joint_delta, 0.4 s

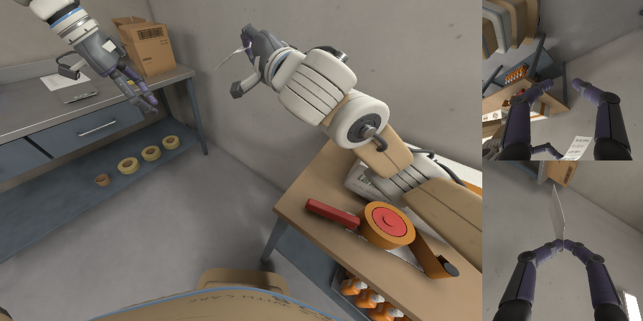R joints 70 6 -53 114 -5 -79 30, 526 21 355, 92 38 -3, -14 41 90, 0, tips 0 -7 146, 0 6 147. L joints 143 35 -123 85 -68 47 -11, 453 250 251, 14 -35 -92, 92 39 -1, 29, tips 0 23 146, 0 -22 147. Torso joints 447. Base. Head 4 48. Camera 105 7 454, 66 5 -75, 7 -100 0

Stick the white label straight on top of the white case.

R498499504502498498498500t500504499i500494498 L500500500500500500500501t500500500i500500500
